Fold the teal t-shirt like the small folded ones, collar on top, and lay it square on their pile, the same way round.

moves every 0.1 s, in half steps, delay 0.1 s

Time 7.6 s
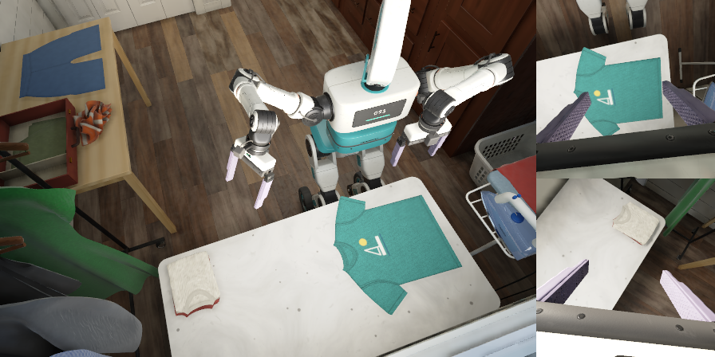C559 R466738375468590470431500573128e467706462 L608754412500600500597500526128e667700457

hold
hold
hold
R518510501500502498496 L509508497500494500496
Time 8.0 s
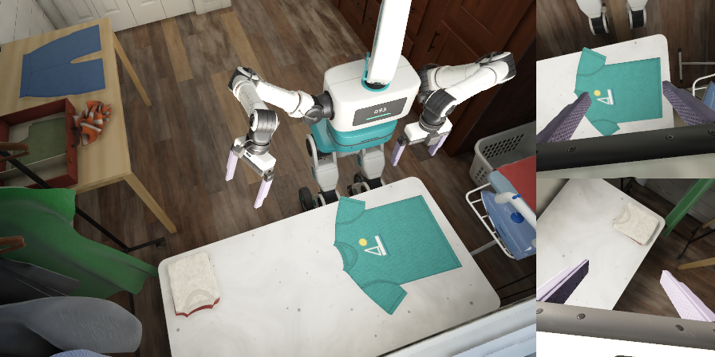C559 R466738375468590470431500573128e467705462 L608754412500600500597500526128e667700457

R534524502503504496491 L519518495500488500491
R544530502503504496500 L527526495500484500500
R548532502503504496487 L529528495500484500491
R552536505503506496500 L529530495500482500500
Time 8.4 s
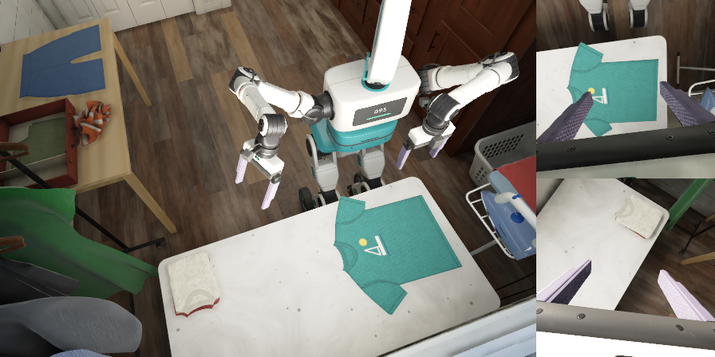C559 R473743376469591472433500575115e468705461 L613758411500600500594500535116e670701458

R554540503503506494496 L530532493500480500495
R559542502503506492500 L532534493500478500500
R560546502503508492496 L534538494500478500496
R564550503503508492500 L534542494500476500500e523508508
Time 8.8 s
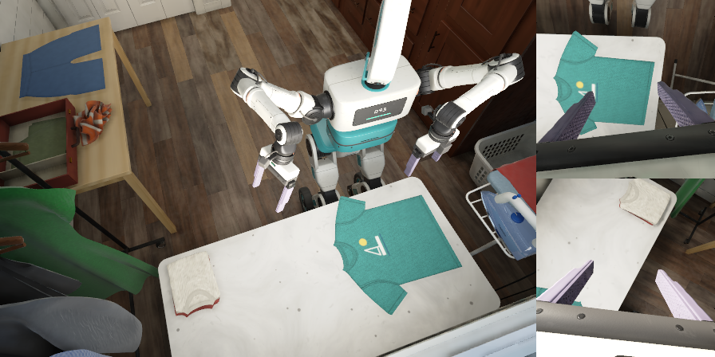C559 R486752377472593476438501578107e470703459 L620766410500600500587500549107e676703459

R566552505503506492495 L534544494500474500495e521506510
R564556503503508492500 L534544494500474500500
R566558503503508492496e514500466 L534548494500474500496
R566560503504508490500e512502464 L534550492500472500500
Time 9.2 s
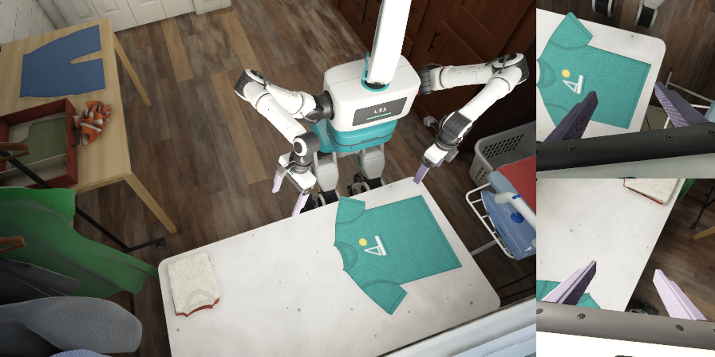C559 R500764377475595480443502582098e474701453 L627776409500600500576500565098e681705460

R566562503504508490496e513506460 L532552493500470500496
R566564503504508490500e516510454 L531554495500470500500
R564566503504510490496e511520449 L532556493500470500496
R562568503504510490500e515518450 L527556495500470500500
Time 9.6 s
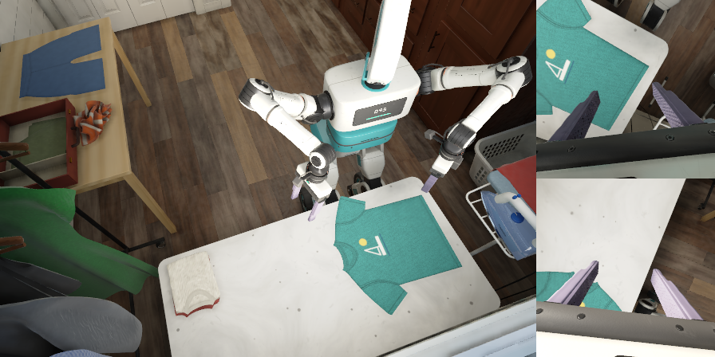C559 R515778378479597485449502586090e478702444 L635788407500600500559500581090e686709461

R559570502504508490496e519516450 L525556494500470498496
R559568502504508490500e515526448 L525558496500470498500
R557568502504508490495e514532446 L523558496498470500495
R552570503504508490500e517532450 L519558495498470500500
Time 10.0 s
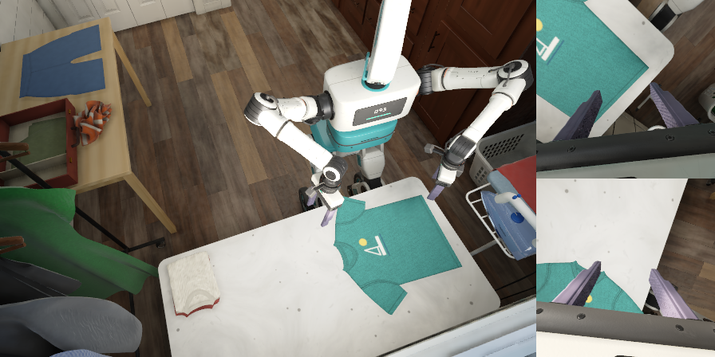C559 R528794379484598489455503589081e482706432 L640801406500600500538499592081e688712460

R550568503504508490496e516534452 L517558497500472500496
R546566502504510490500e520532455 L515556496500472500500e515534486
R545566500503508492496e525524460 L515556496500472500496e519540487
R542564501503508492500 L513556498500474500500e516540489
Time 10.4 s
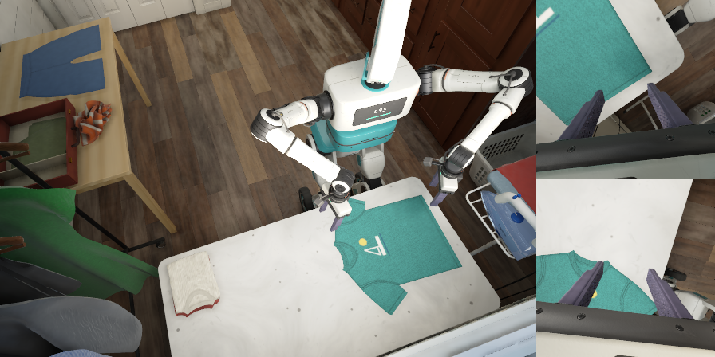C559 R539809380489599493462502592073e486713421 L644813405500600500517500599073e690717457

R536562500503508492496 L511552498500474500496e514540488
R532560502503508492500 L506550499500476500500e512534490
R530558501503506492495 L506548499498478500495e506530489
R526554501501506492500 L506546499498478500500e506528491
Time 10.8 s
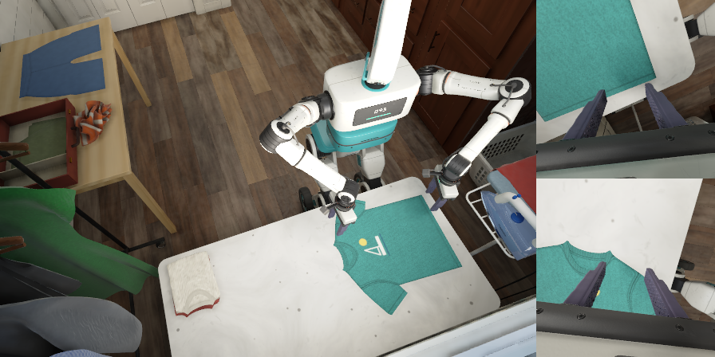C559 R547823380494600497468501595064e493718414 L646825405500600500497500600064e693726454

R524550500501506494496 L504544499500480500496e506530491
R522546502503506494500 L502540498500482500500e504528490
R520542501503506494496 L502536498500482500496
R516538499501504496500 L500534500500484500500e503526492
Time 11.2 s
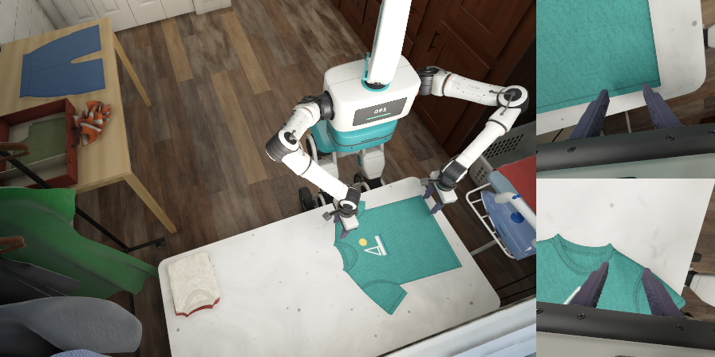C559 R553834380498600499472500596056e498723408 L647835405500600500482500598056e694733452

R514534500501504496500 L500530502500488500500e511532498
R508520501 L500516500500492500500
R502506500 L500504498
hold
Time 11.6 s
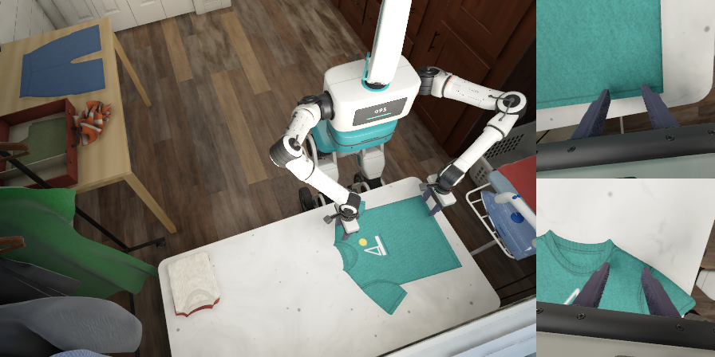C559 R555840380500600500474500597056e501727405 L647840405500600500474500597056e695738451

hold
R500506500 L500508500
R500514498 L500516500
R500522498 L500522500
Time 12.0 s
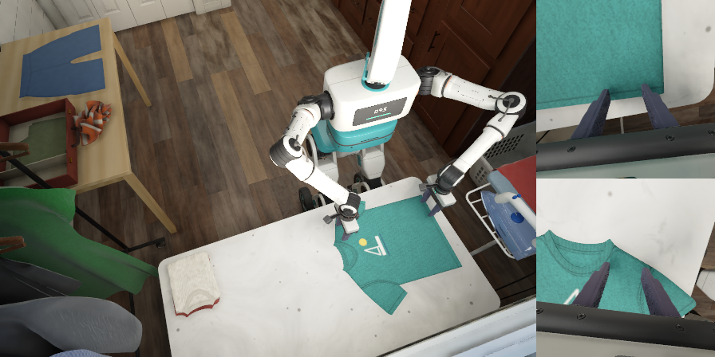C559 R555841380500600500474500597056e501727405 L647841405500600500474500597056e695738451

R500524498 L500524498498502500500
R500522500 L500522498
R500518500 L500518500
R500510498 L500512500
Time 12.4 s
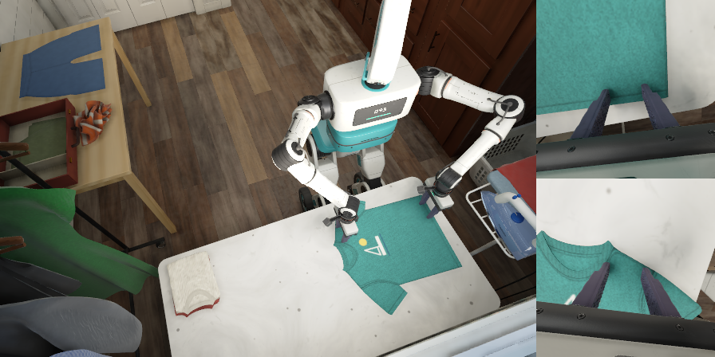C559 R555846380500600500474500597056e502730404 L647846405500600500475500597056e694741449

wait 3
R500502500 L500502500
L500504500
R500504500
L500506500
hold
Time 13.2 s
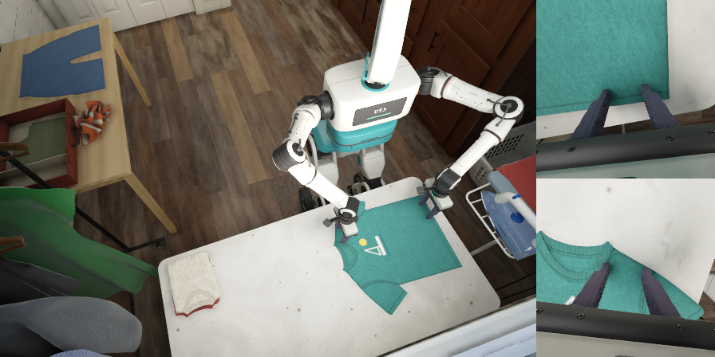C559 R555847380500600500474500597056e503730403 L647847405500600500475501597056e694742449

R500504500
hold
hold
R498506500
hold
R500504500
L500508500
hold
L500506500
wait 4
R500506500502500500493 L500508500500500502493
hold
hold
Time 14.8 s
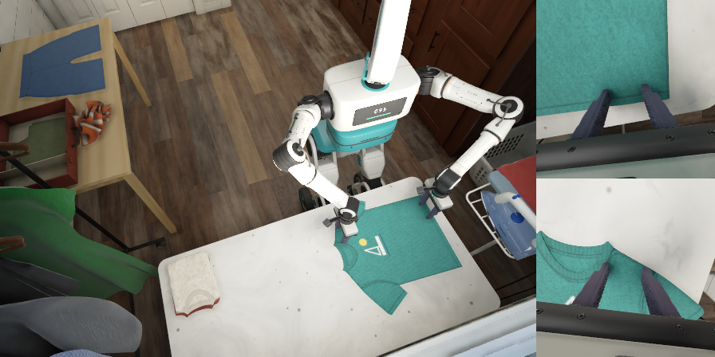C559 R555847380500600500474500597056e503731403 L647847404500600499475500597056e694742449

R498504500500500500504 L502506500
hold
R498506502 L502508500
R500506502502500502494 L502508500500500498495
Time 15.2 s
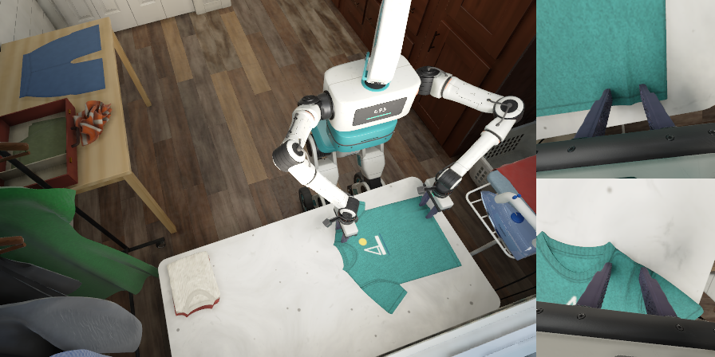C559 R555847380500600500474501597050e503731403 L647847404499600499475500597049e695742449

hold
hold
hold
hold
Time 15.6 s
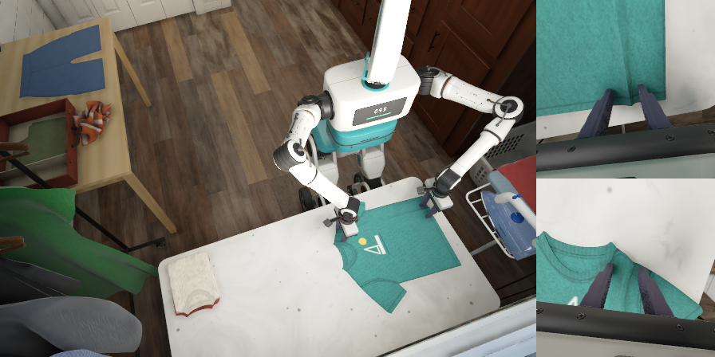C559 R555847380500600500474500597044e504730403 L647847404500600499475501597044e694742449

hold
R498506502500500500494 L502506500500500500494
hold
R498506502502500500500 L500508500
hold
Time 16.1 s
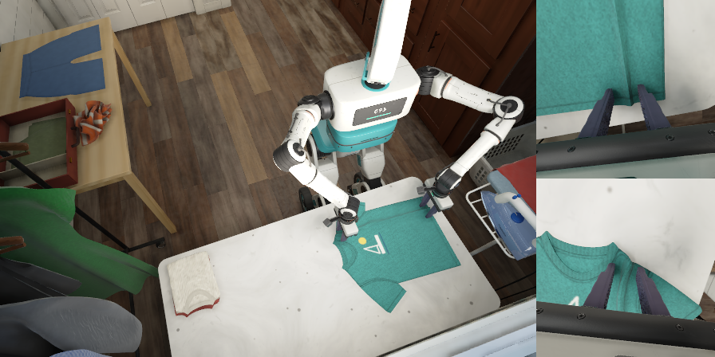C559 R555847380500600499474501597038e503730403 L647847404500600499475501597038e694742449

R498508502502500500495 L502508502500500500494
hold
R498506502
hold
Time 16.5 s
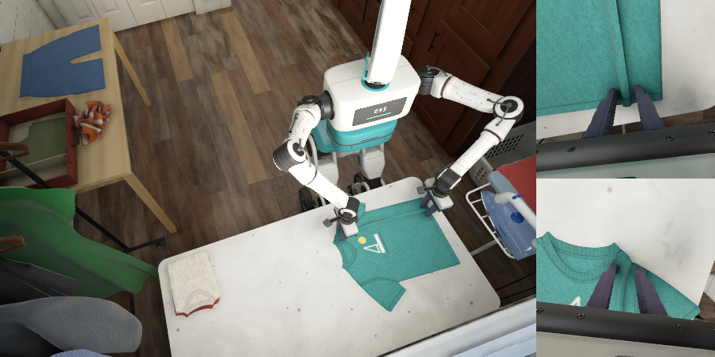C559 R555847380500600500474500597034e503731403 L647847404500600499475501597033e695742449

R498506502502500500494 L502506500502500500494
hold
L500508500
hold
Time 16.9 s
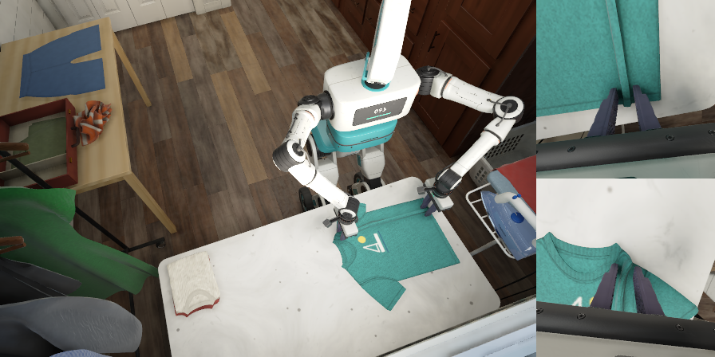C559 R555847380500600500474500597028e503731403 L647847404500600500475500597027e695742449

R498508502500500502494 L502508500500500500494
hold
R498506502502500500500 L502506502
hold
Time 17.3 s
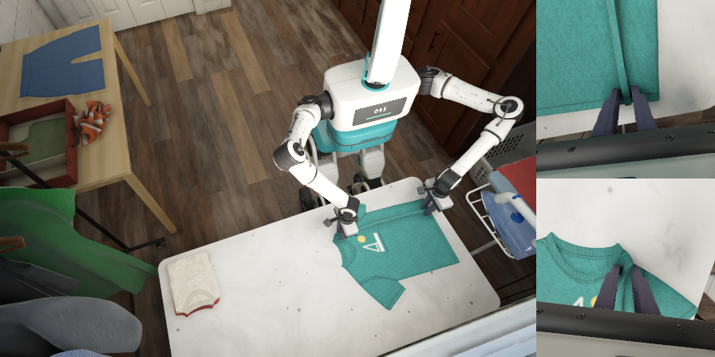C559 R555847380500600499474501597022e503730403 L647847404500600499475500597021e695742449

R498508502502500500494 L502508502500500500494
hold
R498506502
hold
R500506502500500500494 L502508500502500498494
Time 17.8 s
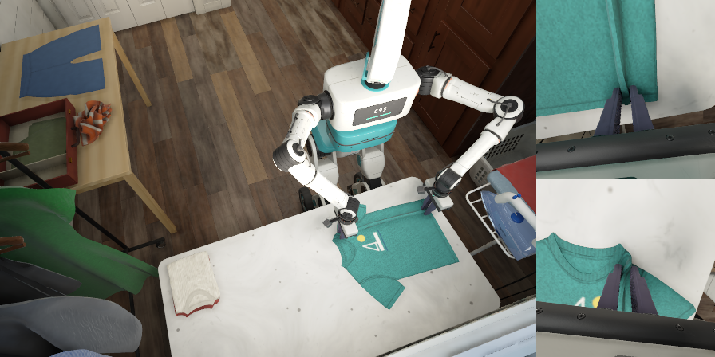C559 R555847380500600500474500596016e503731403 L647847404499600499475501597016e695742449

hold
L502506502
R498508502
R498506502502500500497 L502508500500498500497
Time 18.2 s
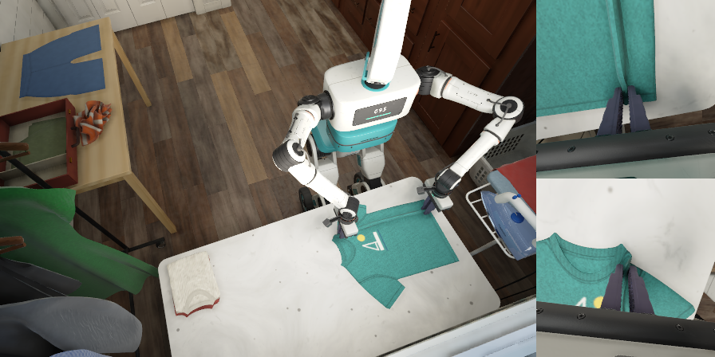C559 R555847380500600499474501596011e503730403 L647847404500600500475500597010e694742449

R498506502502500500504
L502508500500500500500
hold
R500508502502502502490
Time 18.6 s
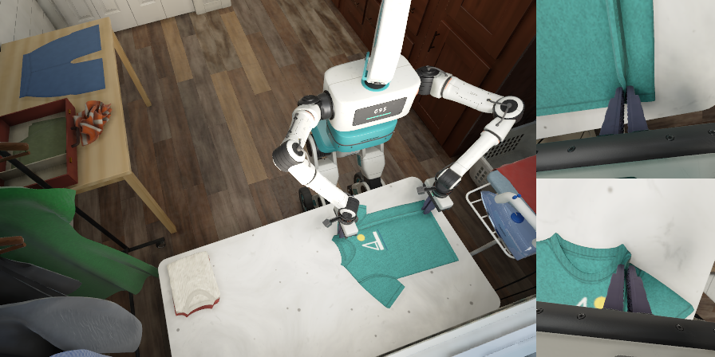C559 R555847380501600500474501596007e503731403 L647847404500600499475501597006e695742449

L502506500
hold
R498506502
L500508500
hold
R498508502
L502506500
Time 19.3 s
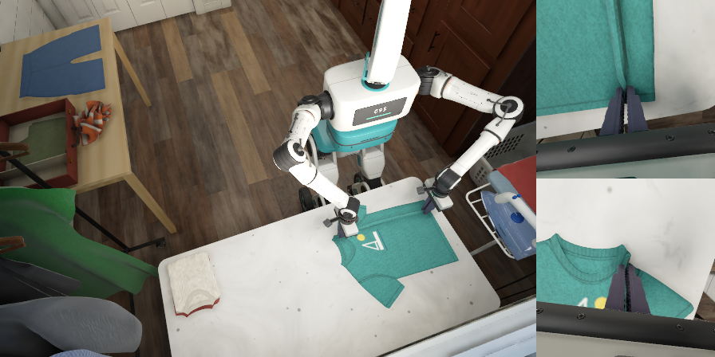C559 R555847380500600500474500597004e503730403 L647847404500600499475501597006e694742449

hold
hold
hold
hold
L502508500
R498506502
hold
R498508502
L502506500
hold
hold
hold
hold
L502508500
R498506502
hold
R498508502 L502506500
hold
hold
hold
L502508500
hold
R498506502
hold
R498508502 L502506502
hold
hold
hold
L502508500
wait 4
L502506500
R498506502
hold
R498508502
L502508500
hold
hold
L502506500
hold
hold
R498506502
L502508500
hold
R498508502
hold
hold
Re494510499
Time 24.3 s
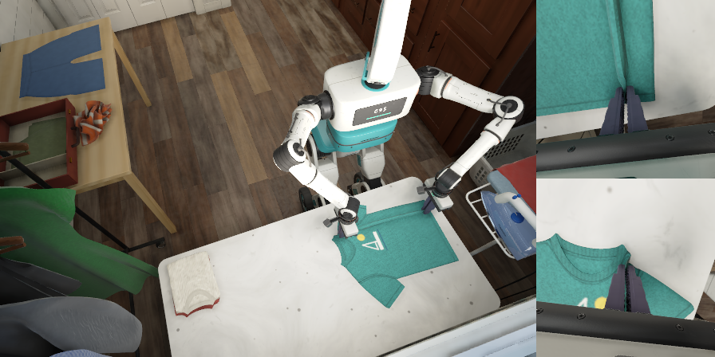C559 R555847380500600500474500597004e503730403 L647847404500600499475501597006e695742449

hold
hold
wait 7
L500502498
hold
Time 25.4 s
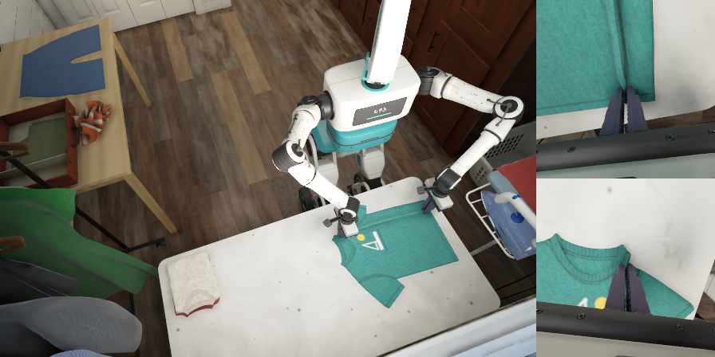C559 R555847380500600500474500597004e503731403 L647847404500600499475501597006e695742449

L500502500500500500495
L500502500
hold
hold
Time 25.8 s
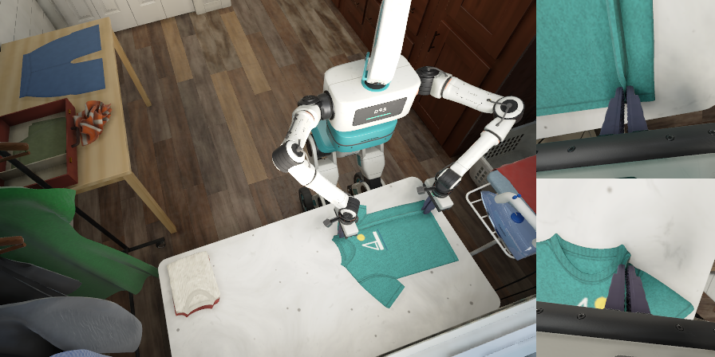C559 R555847380500600500474500597004e503731403 L647847404500600499475501597006e695742449

L500500500
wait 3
L500502498500500500510
hold
hold
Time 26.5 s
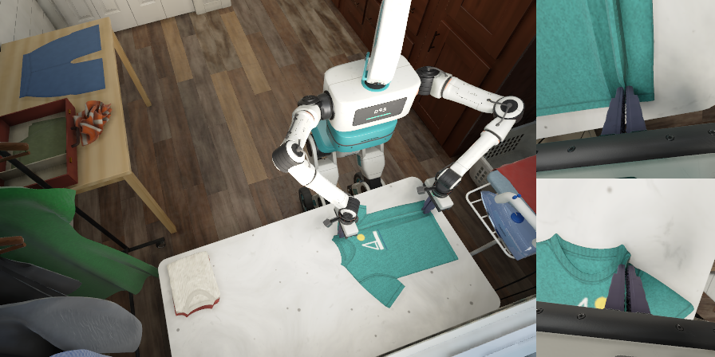C559 R555847380500600500474500597004e503731403 L647847404500600499475501597003e695742449

hold
L500502500500500500493
L500502500500500500493
L500502500500500500493
hold
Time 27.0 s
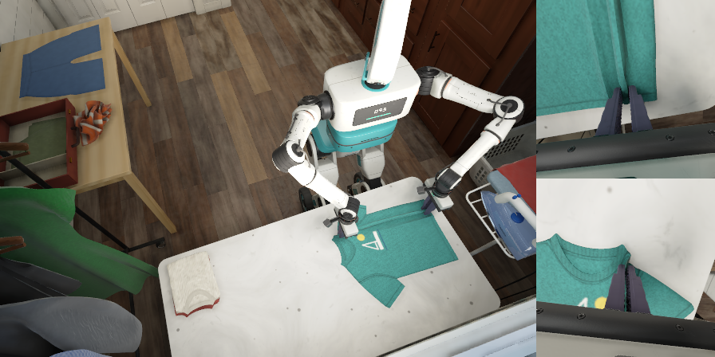C559 R555847380500600500474500597004e503731403 L647847404500600499475501597008e695742449

hold
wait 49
R498498502 L500496500
R497490504 L502490502502500500500
R500480502 L502480502
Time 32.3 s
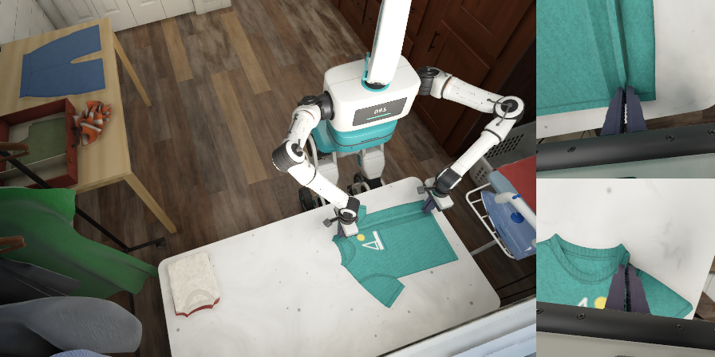C559 R555846380500600500474500597004e502731403 L647846405500600499475501597004e695742450

R500472500 L500472500
R500466500 L500468500
R500464500 L500466500
R500464500 L500464500
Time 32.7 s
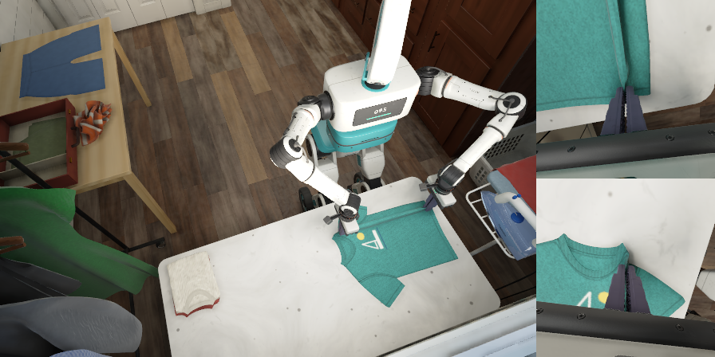C559 R555840380500600500474500597004e501728405 L647840405500600500475500597004e696739451

R500464502 L500464500
R500462502500498500500 L500462500
R500464500 L502464500502498498500
R500468500 L500468500
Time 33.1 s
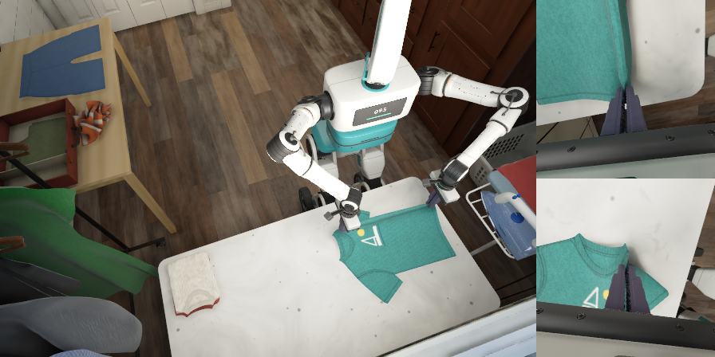C559 R555832380500600500474500596004e499724408 L647833405500600500475500597004e697736453

R500472500 L500472500
R498476500 L500476500
R500480500 L500480500
R500488500 L500490500
